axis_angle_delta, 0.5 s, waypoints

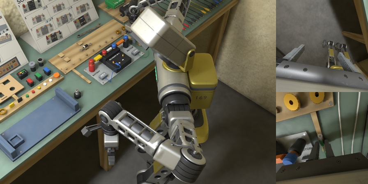R 159 -515 881, -7 8 -99, -72 -70 0, 19. L 293 312 1115, 0 0 -100, 0 -100 0, 110. Base. Camera 277 1031 2279, -6 -64 -76, -100 5 4

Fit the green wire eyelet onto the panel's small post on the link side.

right position: 0.0 0.0 0.2; gripper: 0.0
